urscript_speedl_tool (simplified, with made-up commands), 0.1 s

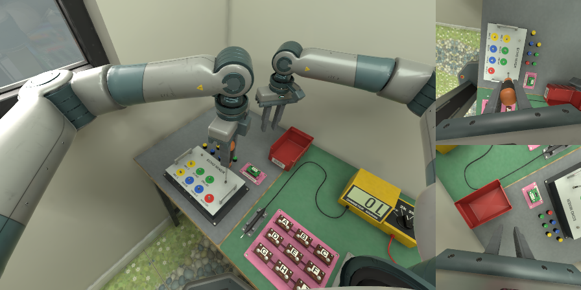R 190 500 523, 0 100 1, -98 0 -20, 30. L 28 438 332, 0 100 0, 45 0 89, 29. Base. Head -12 49. Camera 625, 0 75 66, 100 0 0

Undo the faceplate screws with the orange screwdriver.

right: speedl(in_tool([0.000, 0.000, 0.000, 0.00, 0.00, 0.00]), a=5)
right: rq_move(196)
left: speedl(in_tool([0.000, 0.000, 0.000, 0.00, 0.00, 0.00]), a=5)
left: rq_move(255)
set_base([0.000, 0.000, 0.00])
set_head([0.00, 0.00])
